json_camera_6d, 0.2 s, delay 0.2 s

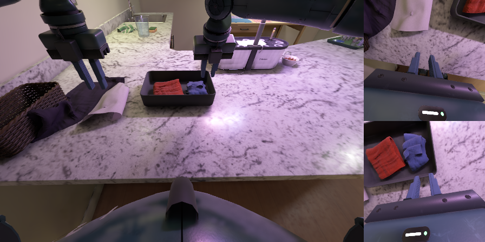R 90 -167 483, 1 45 89, 100 -4 1, 23. L -227 -99 371, 0 70 71, 100 -2 2, 23. Base. Head 0 46. Camera 1287, 0 -70 -72
{"right": {"position": [0.090, -0.167, 0.483], "rotation": [-0.041, -0.891, 0.452, 0.999, -0.042, 0.008], "gripper": 0.023}, "left": {"position": [-0.227, -0.099, 0.371], "rotation": [-0.027, -0.711, 0.702, 1.000, -0.018, 0.021], "gripper": 0.023}, "base": [0.000, 0.000, 0.000], "head": [0.001, 0.798]}

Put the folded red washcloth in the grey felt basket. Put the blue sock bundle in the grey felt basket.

{"right": {"position": [0.123, -0.135, 0.414], "rotation": [-0.033, -0.836, 0.547, 0.999, -0.034, 0.008], "gripper": 0.023}, "left": {"position": [-0.227, -0.099, 0.371], "rotation": [-0.027, -0.712, 0.702, 1.000, -0.017, 0.021], "gripper": 0.023}, "base": [0.000, 0.000, 0.000], "head": [0.000, 0.798]}
